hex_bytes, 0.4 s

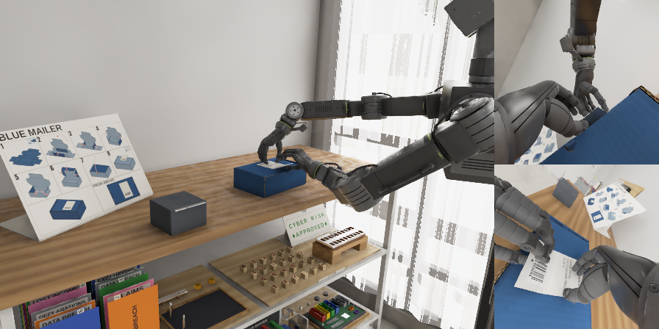R 100 400 1467, 0 100 0, -89 0 -45, 33, tips 13 16 105, 18 61 105, 4 61 105, -10 63 102, -23 64 92. L 149 387 1412, -71 40 57, 31 91 -26, 18, tips 13 -22 105, 18 -52 105, 3 -52 105, -11 -53 102, -24 -53 92. Base. Camera 487, 1 27 96, 100 -2 0

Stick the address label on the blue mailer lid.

80080080080080080099280080080080080C80C7FD81080180080080080080080080083F71A800800800D077F67E88018007F28008007F4801800800800800800800800800800
